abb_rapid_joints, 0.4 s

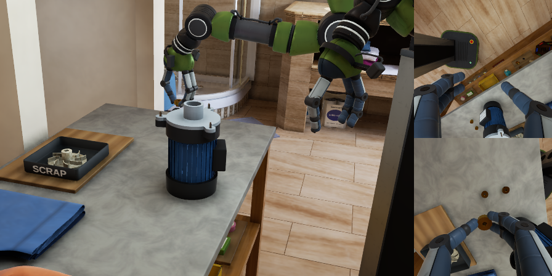R joints 44 -8 105 -14 -59 -158, 345 -514 171, -1 0 -100, -45 89 0, 16, tips 0 -16 145, 12 16 147, -12 18 147. L joints -52 -18 132 -31 -87 -133, 305 26 284, 0 0 -100, 100 2 0, 63, tips 0 41 145, 12 -39 146, -12 -40 146. Torso joints 830. Base. Camera 951 617 588, -49 -78 -38, -86 52 4
T_ROB_R: MoveAbsJ [44.4,-8.4,104.6,-14.5,-58.6,-157.9], vmax, fine, tool0;
T_ROB_R: g_MoveTo 15.8;
T_ROB_R: Set_thumb [0.0,-16.1,145.0];
T_ROB_R: Set_index [11.5,16.0,146.5];
T_ROB_R: Set_middle [-11.5,17.7,147.1];
T_ROB_L: MoveAbsJ [-52.0,-18.0,131.8,-31.0,-87.3,-133.1], vmax, fine, tool0;
T_ROB_L: g_MoveTo 63.3;
T_ROB_L: Set_thumb [0.0,40.9,145.1];
T_ROB_L: Set_index [11.5,-39.4,146.3];
T_ROB_L: Set_middle [-11.5,-39.5,146.3];
Set_torso [830.3];
Set_base [0.0,0.0,0.0];

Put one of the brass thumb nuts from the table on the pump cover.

T_ROB_R: MoveAbsJ [31.9,-3.0,112.7,-11.5,-71.5,-163.0], vmax, fine, tool0;
T_ROB_R: g_MoveTo 1.2;
T_ROB_R: Set_thumb [0.0,-3.5,140.5];
T_ROB_R: Set_index [11.5,6.3,143.5];
T_ROB_R: Set_middle [-11.5,4.8,142.9];
T_ROB_L: g_MoveTo 64.1;
T_ROB_L: Set_thumb [0.0,41.1,145.1];
T_ROB_L: Set_index [11.5,-39.8,146.4];
T_ROB_L: Set_middle [-11.5,-39.8,146.3];
